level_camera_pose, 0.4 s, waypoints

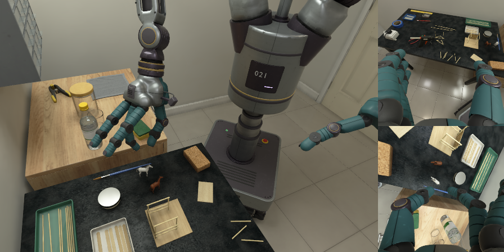R -126 592 579, -10 91 -39, -65 -36 -67, 39, tips 0 -35 232, 37 164 206, 0 32 234, -37 164 206. L 449 466 383, -63 57 -52, -64 0 77, 202, tips 0 120 232, 37 -117 234, 0 -117 234, -37 -117 234. Camera 753, 4 66 75, 100 -6 0
R468648395490591461435464433039t500500500i500500500m500500500r500500500 L612616346437557448436500577202t500500500i500500500m500500500r500500500

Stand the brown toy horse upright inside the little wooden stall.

R469650394490591460435464433039i500499500r500499500
